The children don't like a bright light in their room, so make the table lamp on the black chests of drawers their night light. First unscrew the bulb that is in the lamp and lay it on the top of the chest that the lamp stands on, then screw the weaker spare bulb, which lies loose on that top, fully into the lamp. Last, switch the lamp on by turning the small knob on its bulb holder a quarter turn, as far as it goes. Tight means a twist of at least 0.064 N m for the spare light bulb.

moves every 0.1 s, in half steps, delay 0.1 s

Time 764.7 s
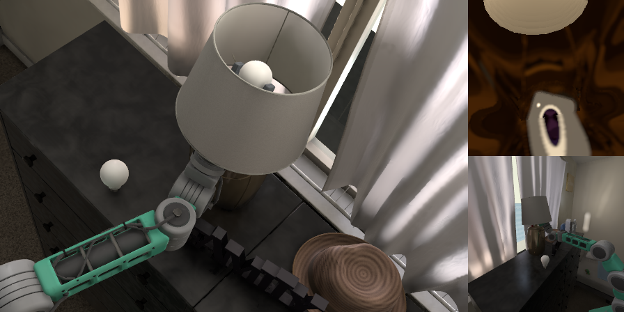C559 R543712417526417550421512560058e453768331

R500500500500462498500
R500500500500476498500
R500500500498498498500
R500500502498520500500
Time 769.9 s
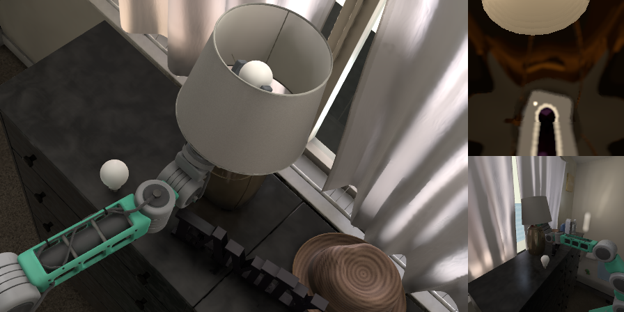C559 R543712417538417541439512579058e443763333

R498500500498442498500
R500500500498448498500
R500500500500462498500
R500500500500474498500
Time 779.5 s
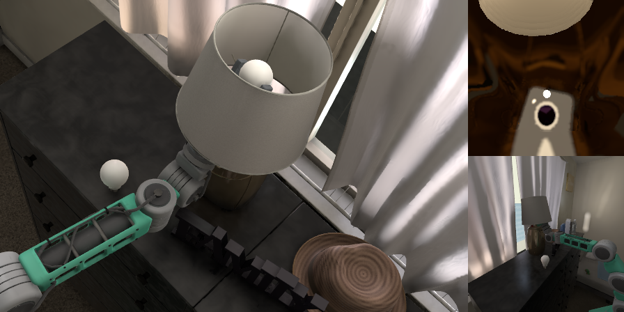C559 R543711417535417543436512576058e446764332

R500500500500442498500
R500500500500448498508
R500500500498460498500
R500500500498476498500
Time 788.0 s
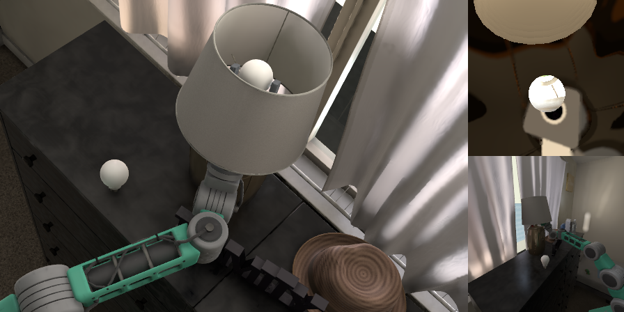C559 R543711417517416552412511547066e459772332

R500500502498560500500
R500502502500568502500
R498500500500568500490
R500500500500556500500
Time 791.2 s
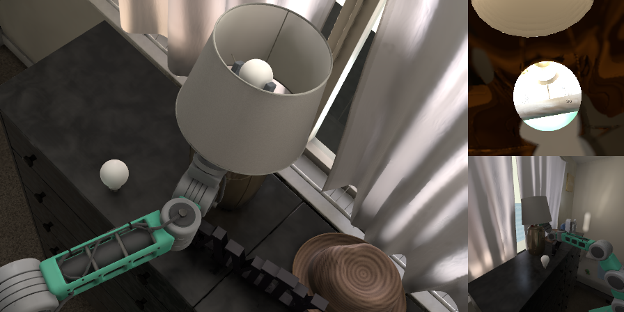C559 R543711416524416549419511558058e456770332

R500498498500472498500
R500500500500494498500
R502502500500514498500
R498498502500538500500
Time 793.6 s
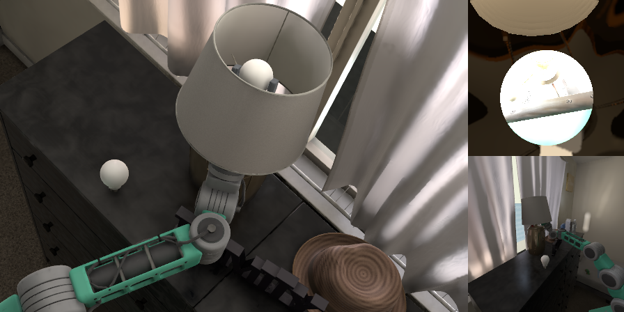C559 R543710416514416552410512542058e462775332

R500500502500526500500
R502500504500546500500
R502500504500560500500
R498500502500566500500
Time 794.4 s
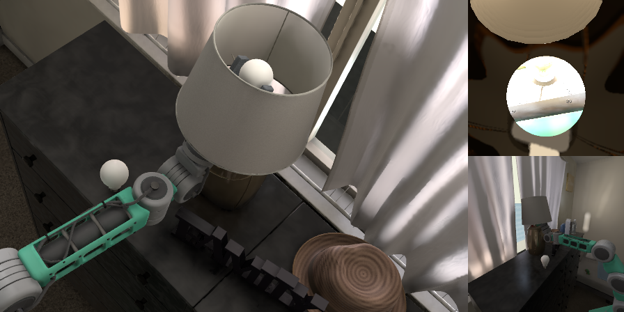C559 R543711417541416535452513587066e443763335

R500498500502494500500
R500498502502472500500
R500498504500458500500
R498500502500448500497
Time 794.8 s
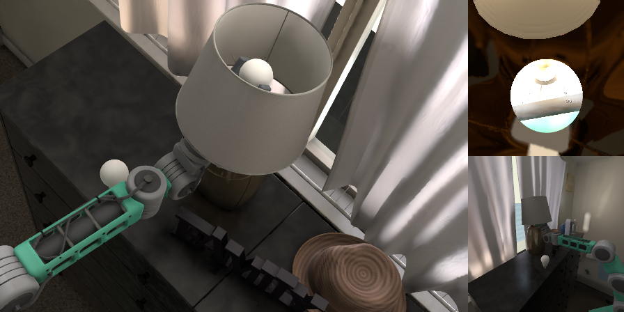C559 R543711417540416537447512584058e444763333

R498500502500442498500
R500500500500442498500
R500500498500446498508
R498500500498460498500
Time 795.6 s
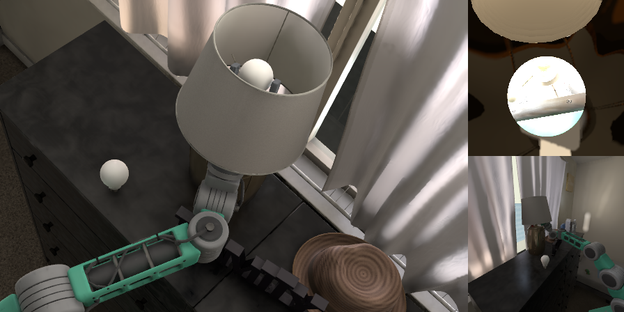C559 R544711417515416552412511545066e461774332

R500498502500558500500
R500500502500568500500
R498500500500568500490
R498502498500556502500
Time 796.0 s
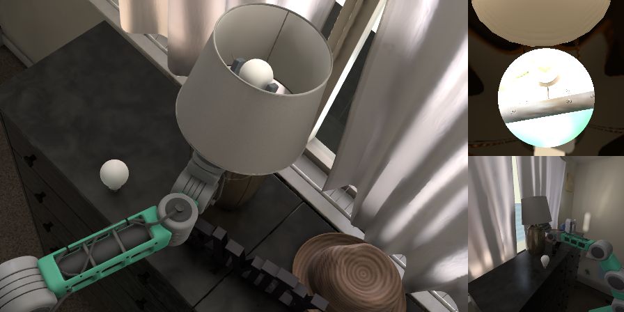C559 R543710417535415540439512579066e445764334

R500502498500540502500
R498500498502518502500
R498498502502496500500
R498500502502474500500
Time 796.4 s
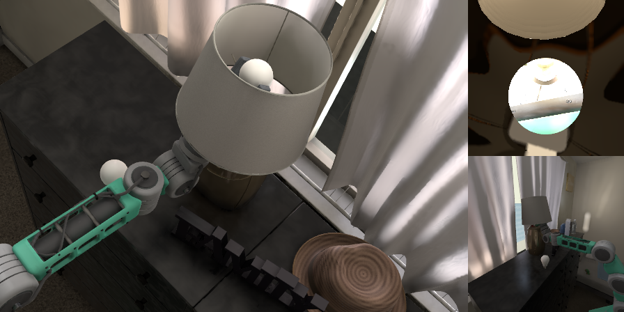C559 R543711417544416532459513590058e442763336

R498500502500458500500
R500500502500448500497
R498500502500442500500
R498500500500442500500
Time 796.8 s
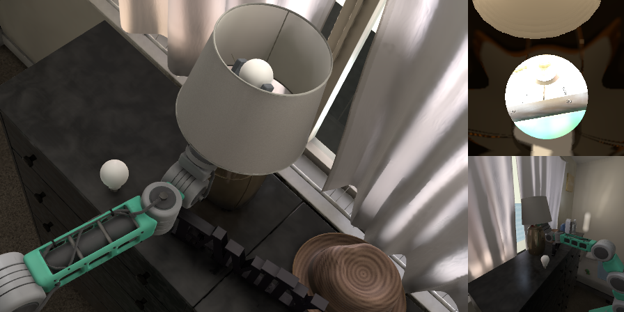C559 R543711417532416543433512573058e450766332

R498500500500448498500
R500500500500458498500
R500500498500472500500
R500498498500486500500
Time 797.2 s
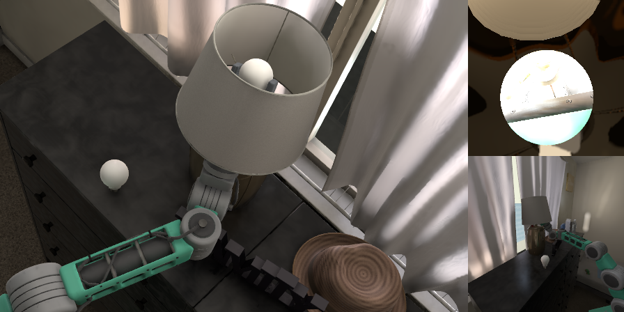C559 R543710417516416551412512546058e461774332

R500494500
R500494500
hold
R500498500
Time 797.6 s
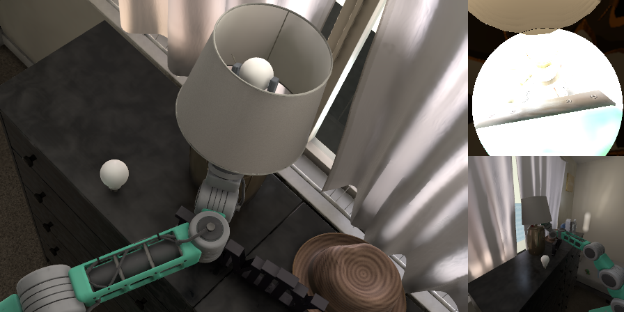C559 R543710416514416552410512543058e462775332

hold
hold
R500504500
R500508500500500500508
hold
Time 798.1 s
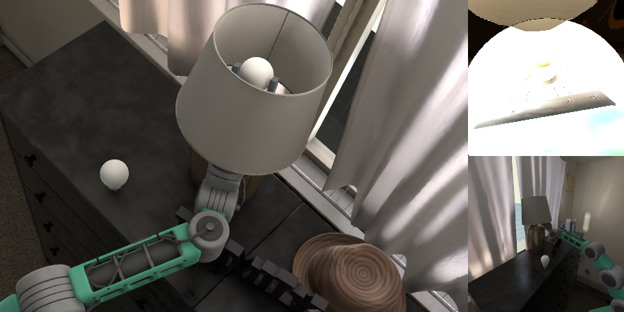C559 R543710416514416552410512543058e462775332

hold
hold
hold
R500500500
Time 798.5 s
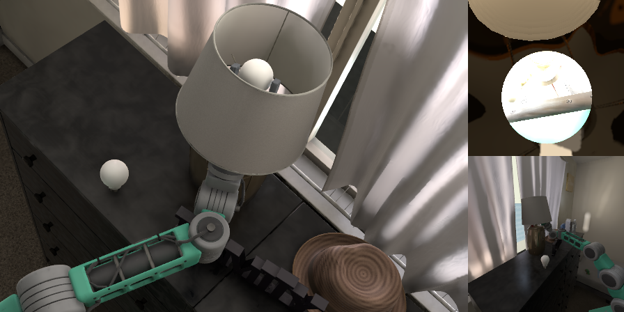C559 R543711416514416552410512543066e462775332

hold
R498510498494500501500
R496524496490502503500
R495532491488506503500
R494534495485508505500
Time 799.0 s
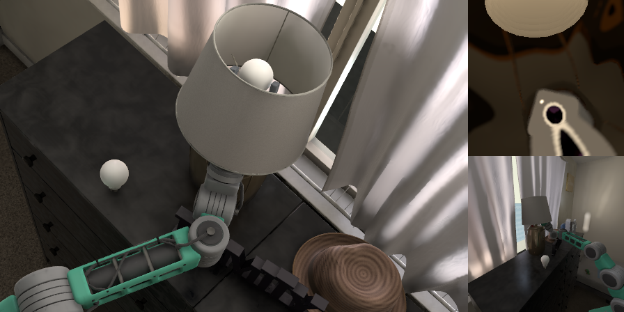C559 R543714416516418555411512543066e460772330

R492534497483508504500
R492534497483510504500
R494536497483514506500
R492536497483516508500
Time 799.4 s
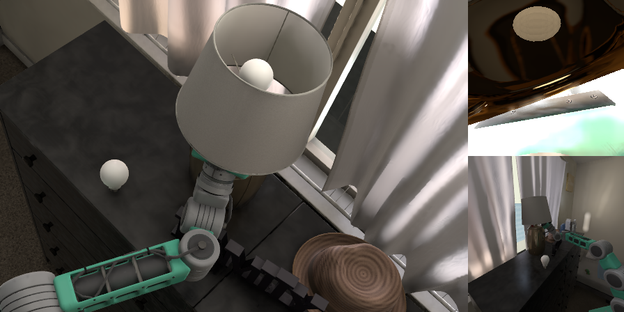C559 R541721415523426563414514548066e453766326

R488534497483518508500
R488532497483520508500
R486532497483520508500
R482530498483520508500
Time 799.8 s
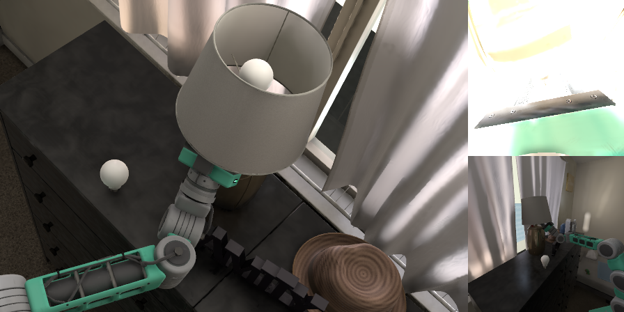C559 R540728414534434567419516557066e443761323

R480526500485520508500
R478524502489516507488
R477520504491510505500
R479516508492504503473
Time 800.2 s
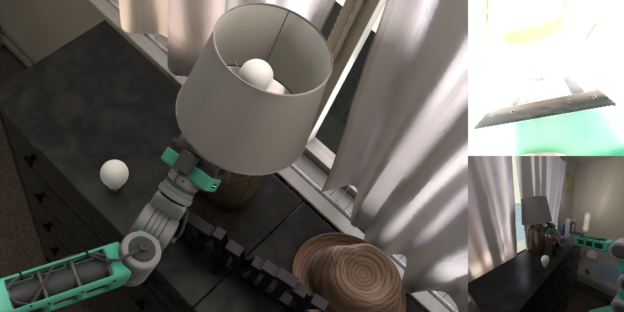C559 R535734414547444568427518566066e428755318

R481508512494500499500
R482500514496496498464
R486494519499494494500
R488488521501494490500
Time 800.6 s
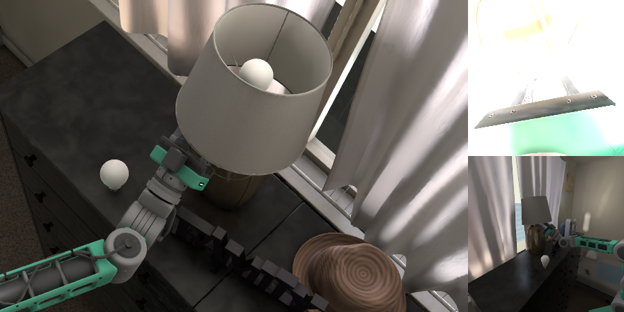C559 R531735417547446570427521565046e427755318

R492480523503494486500
R494474521506496485500
R498470518508500481500
R500468516510502479500
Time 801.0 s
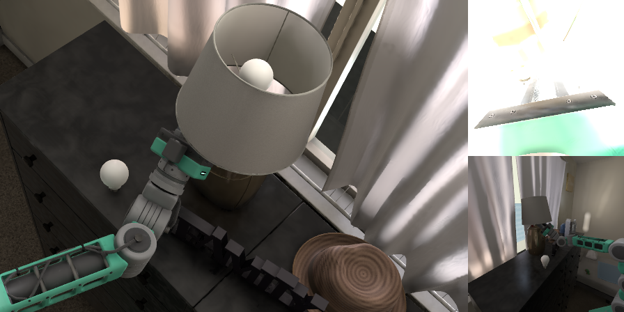C559 R529731421539440570427526563030e433757322

R503466514510504479500
R503466510510508477500
R501468506511510475500
R502472504510514477500
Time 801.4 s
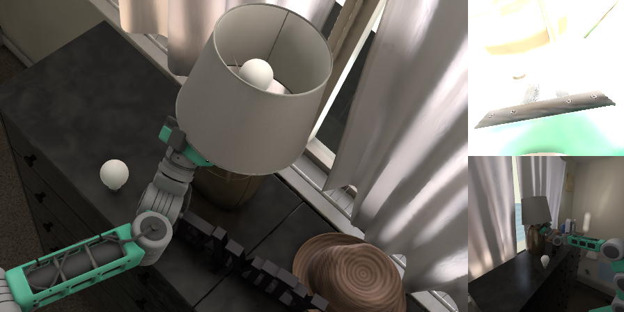C559 R529724424531429563435533569030e441761327

R502472502510516479500
R500472502508516479500
R502472500508518479500
R504474500508518479500
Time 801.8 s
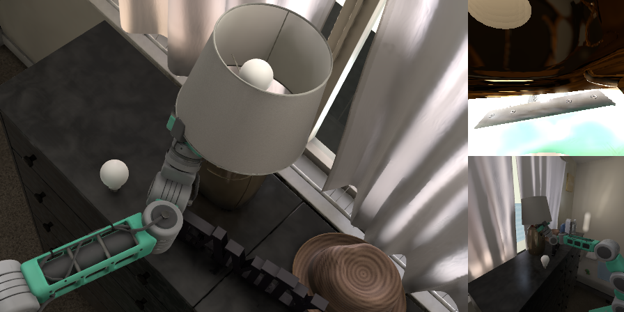C559 R530718424525421555449538578030e446764331

R502474502508518481500
R500476502510520483500
R500480500512520485500
R498484500511520487509
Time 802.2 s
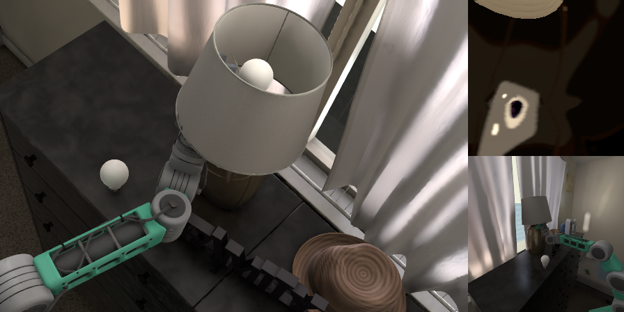C559 R530713425521414546466538586030e449767335

R498492498509516491500
R499496494506512497524
R503498494506510501500
R502498496506508503537
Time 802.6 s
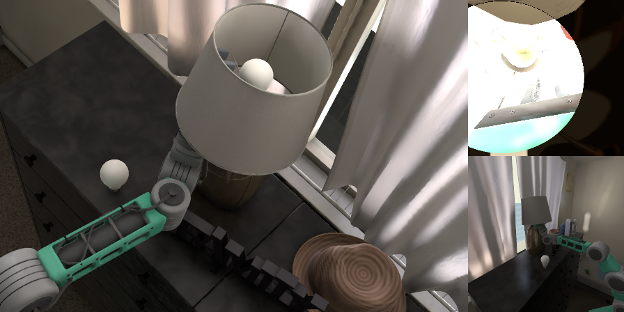C559 R530711424521410539477535591030e450768337

R504500496506506503500
R505496494508506505500
R509496491511508507500
R509496487513512509500
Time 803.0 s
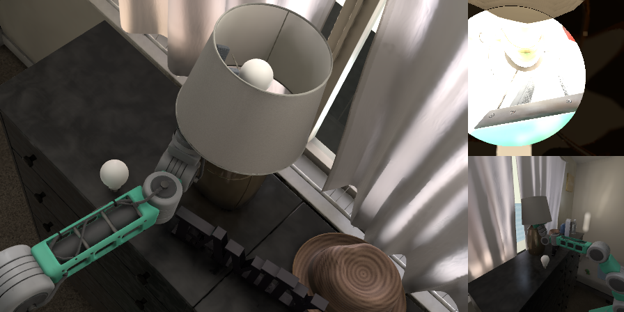C559 R531710423525409534481530594062e447767338

R514498485515516510500
R514498481517518512500
R516502484517520514500
R516502486515522514500
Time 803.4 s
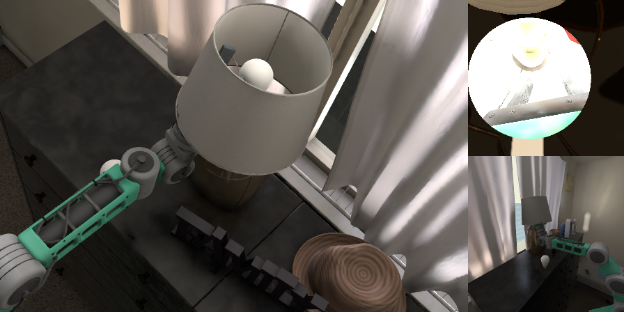C559 R534710421533408523489520597067e443767343

R517504488513524513500
R519504490510526515500
R521504492508526515500
R525502495506524517500
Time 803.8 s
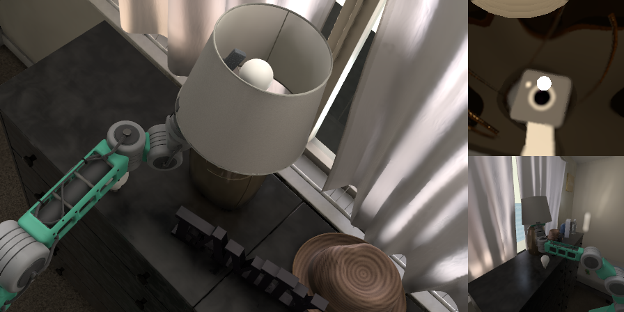C559 R537711418544411509504512599067e443774352

R526502497506520517500
R523498494507518515500
R516498498505514511500
R510500499
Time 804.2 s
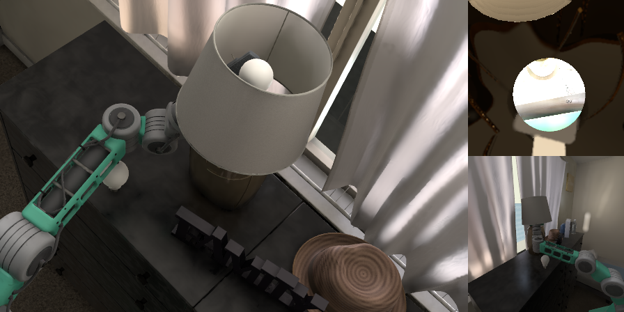C559 R542711417554416497519509598067e445780359

hold
Re498508496
hold
hold
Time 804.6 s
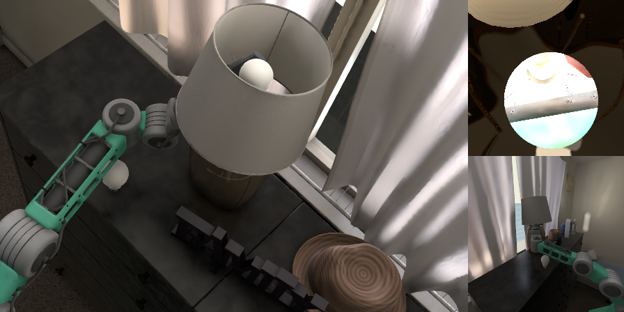C559 R543711417556417495521508597067e446782360

R500500500
R500500500500500500489
hold
hold
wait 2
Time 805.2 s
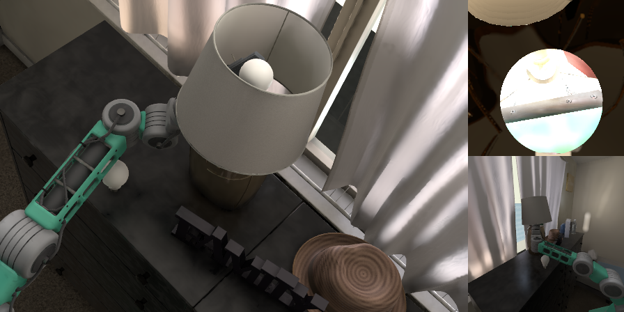C559 R543711417556417495521508597067e446782360

hold
hold
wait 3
R498494500500496498500
R496490500500494498500
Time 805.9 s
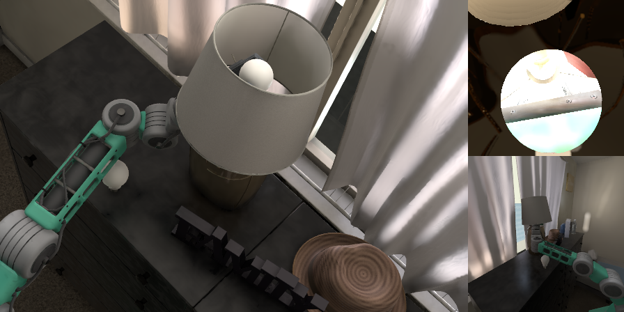C559 R543711417556417495521508597058e446782360

R498492498500494498500
hold
hold
R498498500
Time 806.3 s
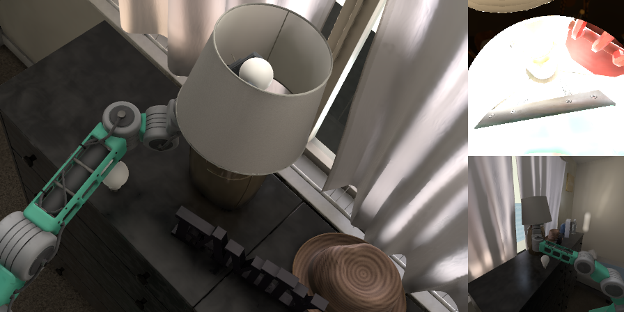C559 R543710417555416497518508598058e445781359

R498498500
hold
R500496500500496498500
R496486500499490494500
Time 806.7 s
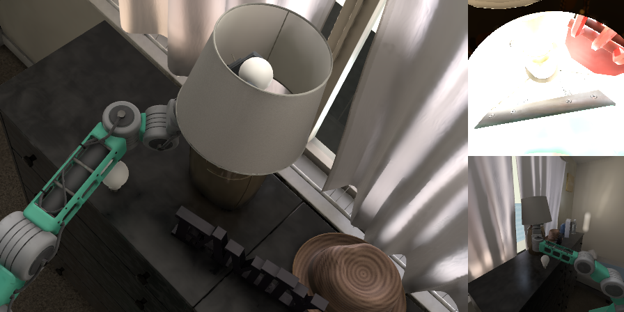C559 R543709417554416497517508598058e445780359

R494482503497484492500
R493482511495480491500
R490490517491480491500
R486496517489480491500
